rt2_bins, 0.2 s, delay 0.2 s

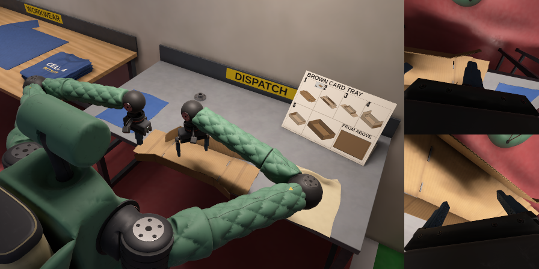R 612 -8 89, 0 0 -100, -78 63 0, 110. L 505 191 117, 0 0 -100, -3 100 0, 0. Base. Camera -215 -585 1054, 64 41 -65, 55 -83 2

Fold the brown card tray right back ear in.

0 124 123 128 128 128 157 0 128 128 128 128 128 128 255 128 128 128
